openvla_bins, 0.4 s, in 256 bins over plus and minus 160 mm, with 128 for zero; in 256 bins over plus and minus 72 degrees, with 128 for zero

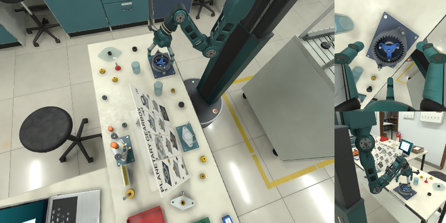R -30 -329 869, -6 37 93, 95 -26 17, 132, tips 0 -74 152, 64 37 153, -65 37 152. Base. Camera 787, 6 -37 -93

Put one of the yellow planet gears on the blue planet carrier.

133 157 105 127 116 115 171 128 134 128 118 122 128 139 122 128 128 128 128
